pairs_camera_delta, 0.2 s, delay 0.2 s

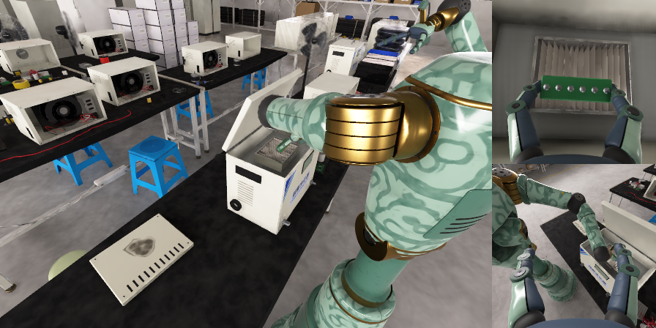R 379 -295 612, -84 55 -1, -36 -55 75, 83, tips 0 -50 96, 0 49 97. L 142 -74 921, -54 40 74, 56 -49 67, 66, tips 0 42 97, 0 -36 97. Camera 803, 3 -79 -61

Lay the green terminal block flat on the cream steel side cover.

R: position x=-1 y=+0 z=+0 rotation rx=+0.1 ry=+0.0 rz=+0.0 | L: position x=-38 y=+3 z=-75 rotation rx=+0.0 ry=-1.1 rz=-0.8 grip=-15 thumb thumb_x=+0 thumb_y=-23 thumb_z=+1 index index_x=+0 index_y=+34 index_z=-7
